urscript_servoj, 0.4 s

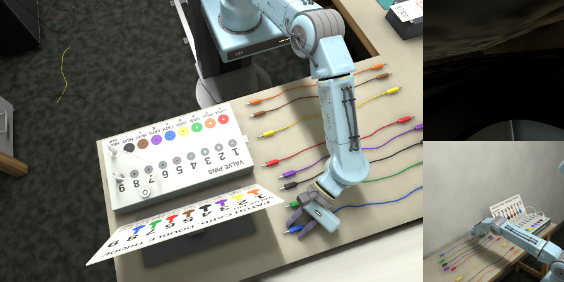R joints -7 71 -12 55 -79 58 -83, 812 -128 14, 37 -78 -50, 91 42 1, 27. Torso joints 453. Camera 871 -313 780, -42 7 -91, 30 95 -7
servoj([-0.1211, 1.2325, -0.2151, 0.9662, -1.3768, 1.0092, -1.4560])
rq_move(160)
set_torso([0.453])

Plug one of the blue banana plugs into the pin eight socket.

servoj([-0.1177, 1.2570, -0.2081, 0.9084, -1.3614, 1.0370, -1.5007])
rq_move(197)
